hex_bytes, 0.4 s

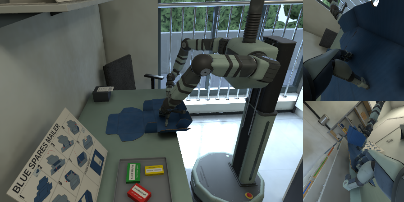R 123 701 1280, -8 90 -42, -15 -43 -89, 31, tips 13 10 91, 13 70 91, 5 37 63, -8 34 56. L 65 681 992, -11 99 2, 12 3 -99, 81, tips 13 11 103, 18 -89 104, 4 -89 105, -11 -90 102. Base. Camera 693, -1 48 88, 100 2 0

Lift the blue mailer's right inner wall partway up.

84EA1767C8AE8357739C480080080080080080080080080080080080080080080080080080000080D7F48048008008008047F27FC800800800800800800
